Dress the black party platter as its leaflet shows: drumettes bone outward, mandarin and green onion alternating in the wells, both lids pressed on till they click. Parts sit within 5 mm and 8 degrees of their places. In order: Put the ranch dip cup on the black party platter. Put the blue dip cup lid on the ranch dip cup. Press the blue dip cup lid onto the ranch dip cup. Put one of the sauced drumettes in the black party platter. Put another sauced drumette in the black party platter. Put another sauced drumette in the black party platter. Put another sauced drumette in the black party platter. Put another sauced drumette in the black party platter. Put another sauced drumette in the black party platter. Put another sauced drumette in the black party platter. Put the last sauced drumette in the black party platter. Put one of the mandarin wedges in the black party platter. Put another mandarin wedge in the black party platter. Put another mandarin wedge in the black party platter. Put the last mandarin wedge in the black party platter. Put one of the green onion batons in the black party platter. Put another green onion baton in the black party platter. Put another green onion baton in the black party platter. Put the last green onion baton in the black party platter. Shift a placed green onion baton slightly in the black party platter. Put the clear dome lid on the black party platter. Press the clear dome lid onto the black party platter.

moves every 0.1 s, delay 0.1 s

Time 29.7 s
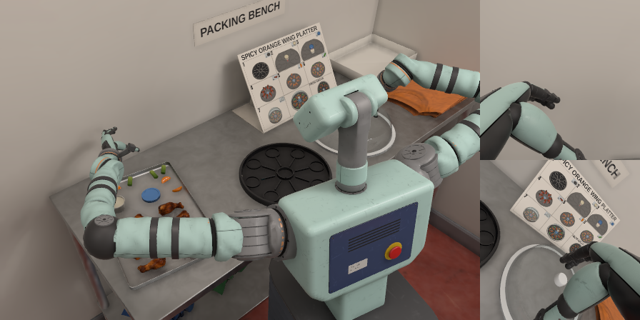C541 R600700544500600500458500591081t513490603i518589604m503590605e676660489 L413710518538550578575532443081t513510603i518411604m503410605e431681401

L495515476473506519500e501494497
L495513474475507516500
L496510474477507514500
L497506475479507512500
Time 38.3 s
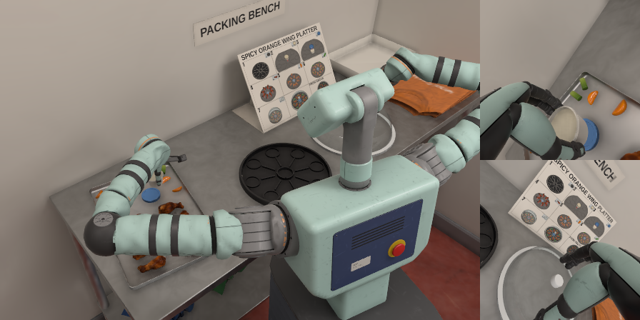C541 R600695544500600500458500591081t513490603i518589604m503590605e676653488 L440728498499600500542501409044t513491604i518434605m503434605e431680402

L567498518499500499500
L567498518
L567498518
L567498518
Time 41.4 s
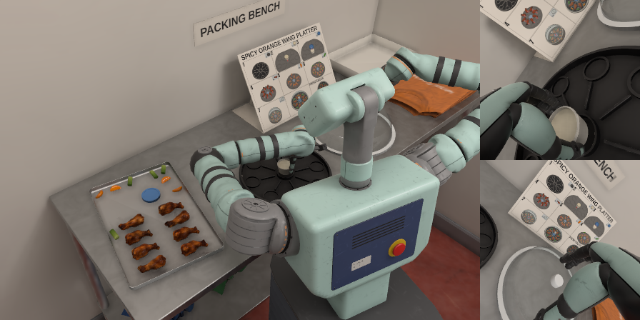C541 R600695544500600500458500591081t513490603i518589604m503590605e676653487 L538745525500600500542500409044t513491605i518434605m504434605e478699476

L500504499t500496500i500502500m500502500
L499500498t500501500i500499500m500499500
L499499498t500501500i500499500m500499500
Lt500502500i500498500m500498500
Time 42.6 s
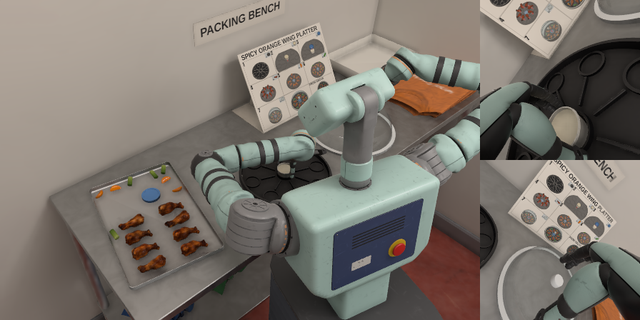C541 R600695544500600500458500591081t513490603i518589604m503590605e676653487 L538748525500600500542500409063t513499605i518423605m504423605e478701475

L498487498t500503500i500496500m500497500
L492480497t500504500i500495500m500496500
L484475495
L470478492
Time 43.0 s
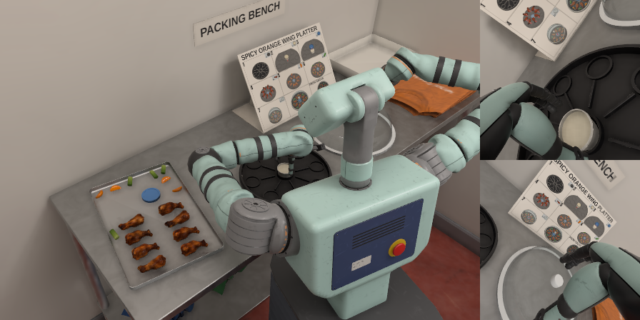C541 R600695544500600500458500591081t513490603i518589604m503590605e676653487 L535742525500600500542500409070t513502605i518419605m504420605e476698475

L458486489
L447493487
L440497486e455504463
L438498485e457505458
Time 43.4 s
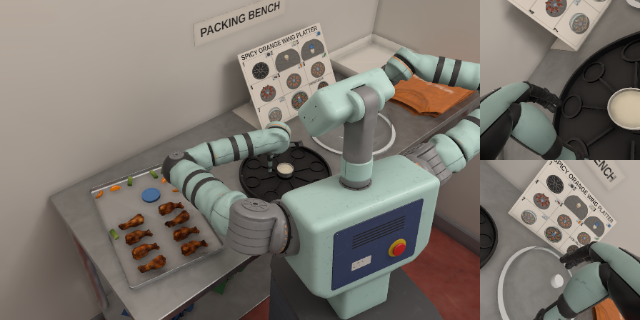C541 R600695544500600500458500591081t513490603i518589604m503590605e676653487 L516737520500600500542500409072t513503605i518418605m504419605e461694467

L438499485
L439499485
L439499485
L439499485
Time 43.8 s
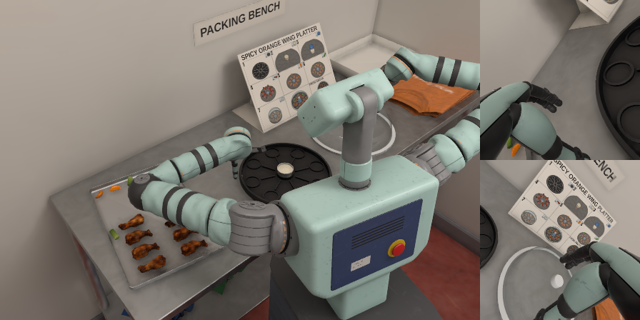C541 R600695544500600500458500591081t513490603i518589604m503590605e676653487 L488737514500600500541500409072t513503605i518418605m504419605e443695446

L438498485
L438499485
L439499485
L439499485
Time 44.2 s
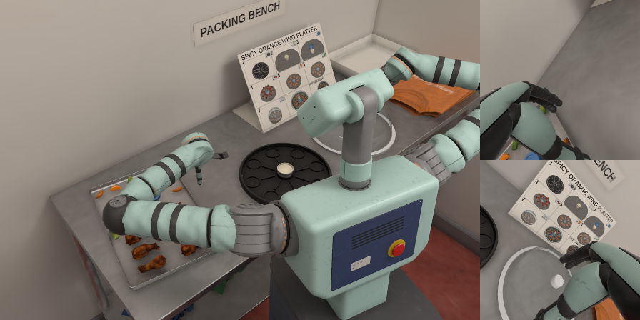C541 R600695544500600500458500591081t513490603i518589604m503590605e676653487 L461737508500600500542500409072t513503605i518418605m504419605e433691424

L441500485
L447503487
L456506489
L470507492
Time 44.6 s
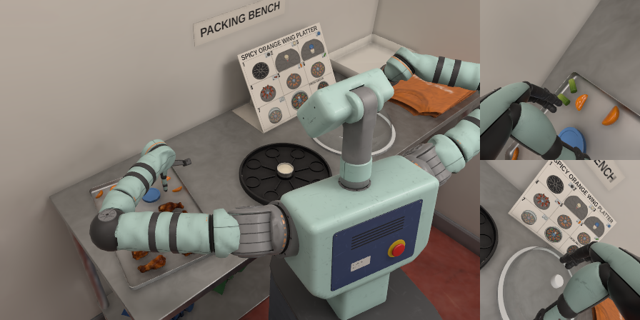C541 R600695544500600500458500591081t513490603i518589604m503590605e676653487 L439738503500600500541500409072t513503605i518418605m504419605e431686409

L482505495
L492502497
hold
hold
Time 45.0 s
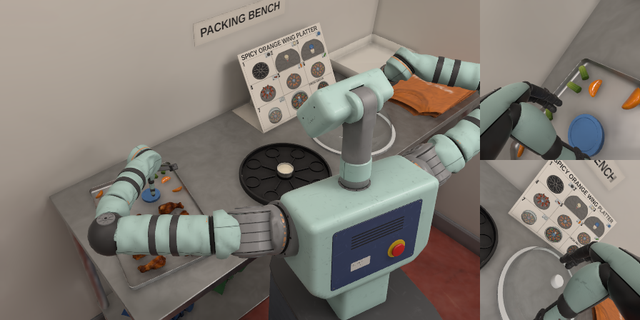C541 R600695544500600500458500591081t513490603i518589604m503590605e676653487 L429741501500600500542500409072t513503605i518418605m504419605e431686406

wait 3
L501499500
hold
hold
L501498499
hold
L501499499
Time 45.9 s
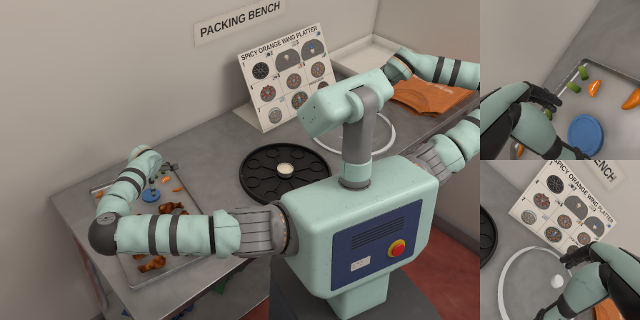C541 R600695544500600500458500591081t513490603i518589604m503590605e676653487 L429741501500600500542500409072t513503605i518418605m504419605e431686406

L501506499
L501514499
L500518499
L500518500
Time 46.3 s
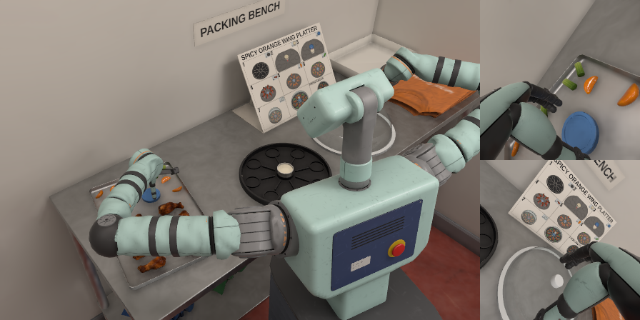C541 R600695544500600500458500591081t513490603i518589604m503590605e676653487 L429745501500600500542500409072t513503605i518418605m504419605e431688407

L501514499
L501509499t500498500i500502500m500502500
L501504499t500492500i500508500m500508500
Lt500489500i500511500m500511500
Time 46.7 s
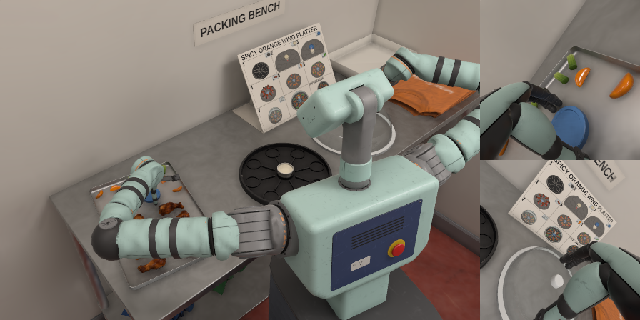C541 R600695544500600500458500591081t513490603i518589604m503590605e676653487 L429751501500600500542500409070t513502605i518420606m504420605e431691407

Lt500499500i500501500m500501500
L500499499t500494500i500504500m500502500
Lt500487500i500507500m500504500
Lt501482499i500511500m500506500
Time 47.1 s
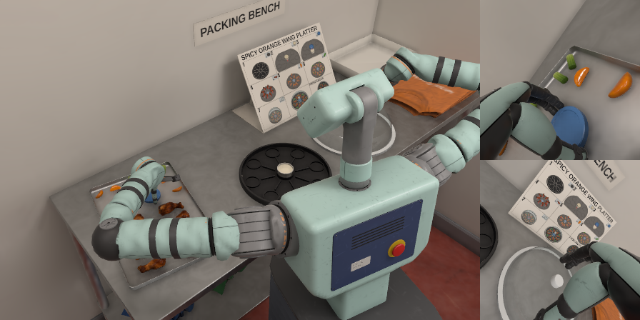C541 R600695544500600500458500591081t513490603i518589604m503590605e676653487 L430751501500600500542500409056t513495605i518426606m504425605e431692407

Lt501485499
Lt501485498i499511499m500507499
Lm500508499
hold
L500498499
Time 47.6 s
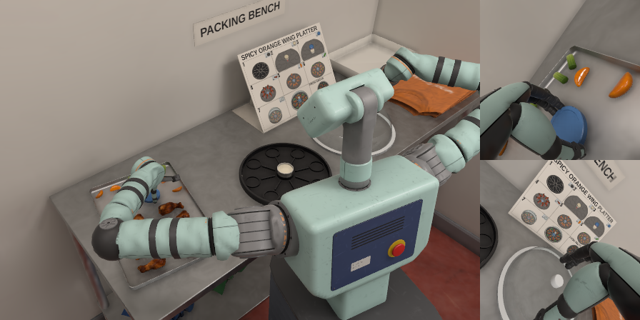C541 R600695544500600500458500591081t513490603i518589604m503590605e676653487 L430751501500600500542500409052t513493605i518428605m504427605e431692407

L501493499
L503486500
L511475502500503500500
L523466504500507500500
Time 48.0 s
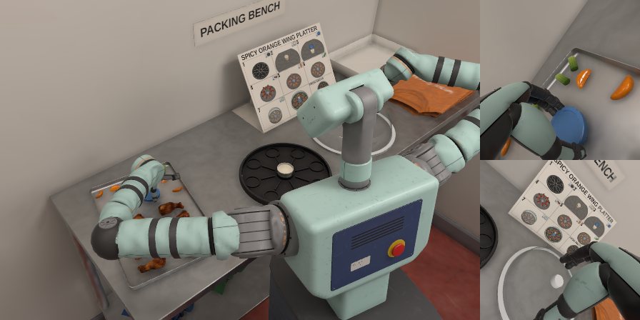C541 R600695544500600500458500591081t513490603i518589604m503590605e676653487 L430749501500600500542500409052t513493605i518429605m504428605e431690407

L539464507500511500500
L553466510500514500500
L562475513500517500500e501497523
L567485514500518500500
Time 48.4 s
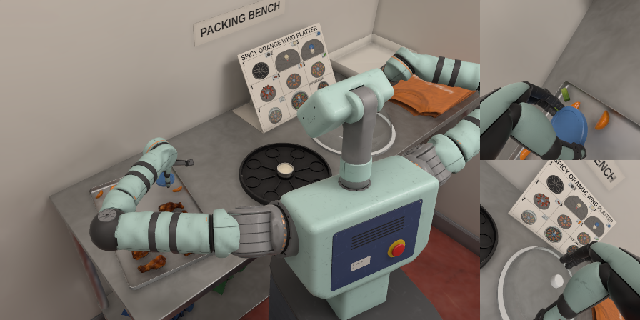C541 R600695544500600500458500591081t513490603i518589604m503590605e676653487 L446735504499600500527500404052t513493605i518429605m504428605e431686411

L568493514500519499500
L569497514500519499500
L568498514500519499500
L568499513500519499500
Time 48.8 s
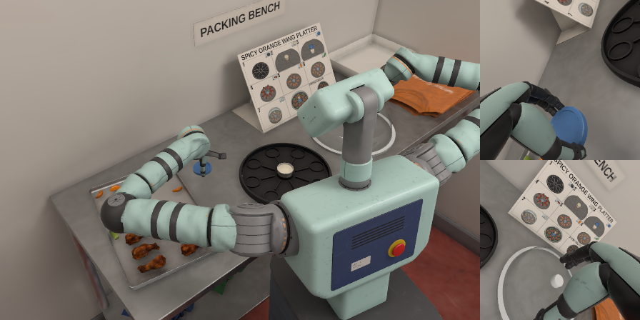C541 R600695544500600500458500591081t513490603i518589604m503590605e676653487 L476731511499600500499500400052t513493605i518429605m504428605e433689426

L568499513500519500500
L568498513500519500500
L568498513500519499500
L566499513501518499500
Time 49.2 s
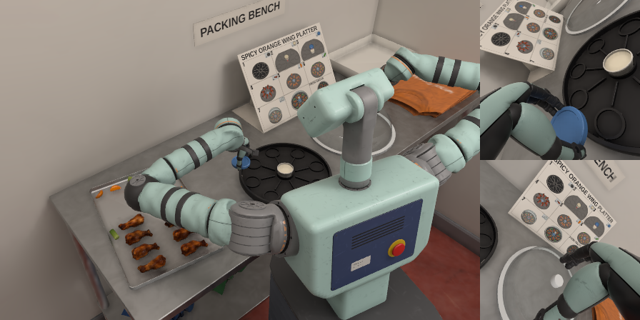C541 R600695544500600500458500591081t513490603i518589604m503590605e676653487 L506731517499600500470499404052t513493605i518429605m504428605e443694447

L560502512501517499500
L552505510501515499500
L536507507501510499500t500484499i500509500
L521505504501506499500
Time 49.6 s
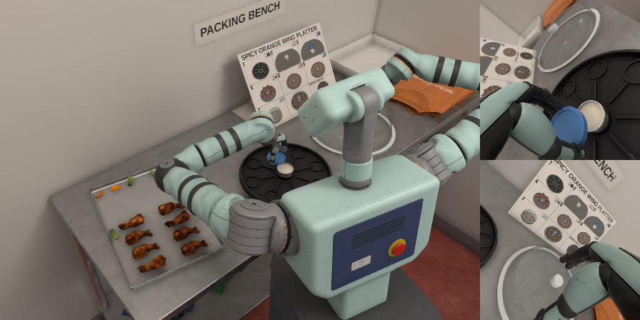C541 R600695544500600500458500591081t513490603i518589604m503590605e676653487 L533733523499600500447499415052t513493605i518429605m504428605e458697464

L509503500
hold
hold
hold
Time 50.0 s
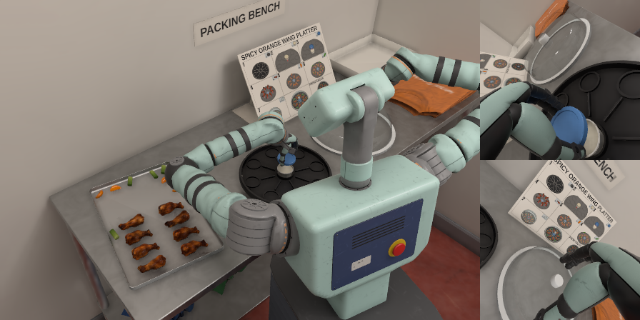C541 R600695544500600500458500591081t513490603i518589604m503590605e676653487 L539735524500600500442500418052t513493605i518429606m504428605e462699466

hold
hold
L499498499
L498498499
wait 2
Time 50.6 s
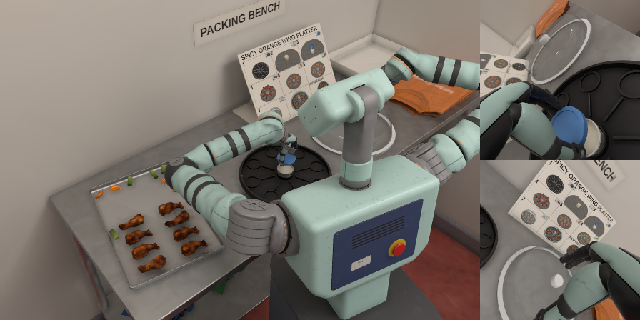C541 R600695544500600500458500591081t513490603i518589604m503590605e676653487 L538734524500600500442500418052t513493605i518429606m504428605e462699466

hold
L498503499497500496500
L497507500494500492500
L497510500494500491500
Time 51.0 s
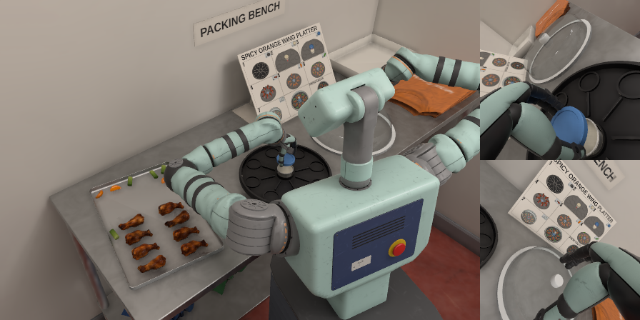C541 R600695544500600500458500591081t513490603i518589604m503590605e676653487 L538736524504600497442500418052t513493605i518429606m504428605e461700466

L497511500496500493500
L498510500498500496500
L500508499
L500507498
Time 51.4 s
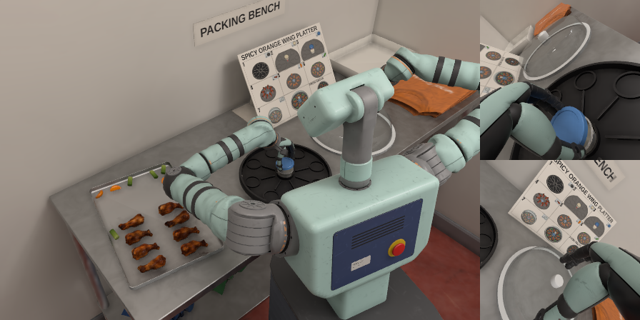C541 R600695544500600500458500591081t513490603i518589604m503590605e676653487 L537741524513599491442500418052t513493605i518429606m504428605e461705463

L500506498500500500500
L500503499
L500501499
L502500497
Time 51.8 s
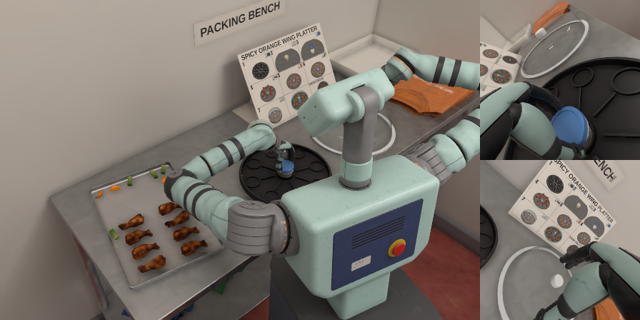C541 R600695544500600500458500591081t513490603i518589604m503590605e676653487 L538743524513599491442500418052t513493605i518429606m504428605e461707463

L503499496
L503499496502500504500
L502501497505500507500
L501502498506500508500
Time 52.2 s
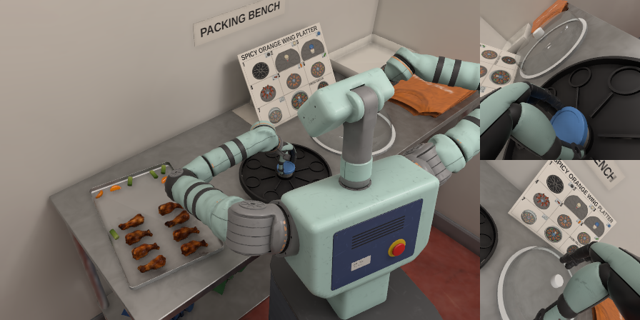C541 R600695544500600500458500591081t513490603i518589604m503590605e676653487 L539744523510599492442500418052t512493605i518429606m504427605e462707463

L500501498505500507500
L499500499503500504500
L499500499501500502500
L499499499501500501500
